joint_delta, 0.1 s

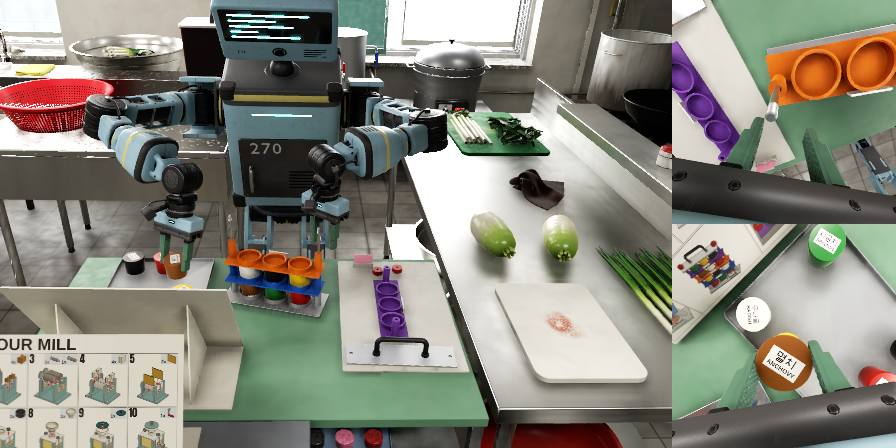R joints 121 38 -112 96 -96 75 -92, 553 -241 986, 21 -14 -97, -50 -86 2, 55. L joints 116 28 -99 93 98 -84 26, 503 118 1020, 0 -1 -100, -62 -78 1, 46. Torso joints 471. Base. Camera 1737 84 1733, -88 4 -47, 4 100 3

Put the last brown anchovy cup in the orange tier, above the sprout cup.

R509462520486530505432494 L477545490475484509306500 B500500500
